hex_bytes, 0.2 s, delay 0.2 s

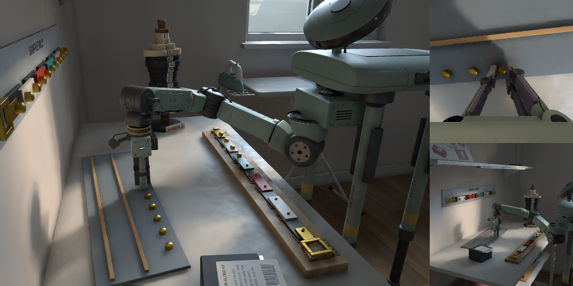R -201 481 912, 0 100 0, -27 0 96, 16. Base. Camera 514, 1 37 93, 100 -2 0

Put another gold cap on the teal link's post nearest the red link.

6A980C71E8048046CDE15800800800
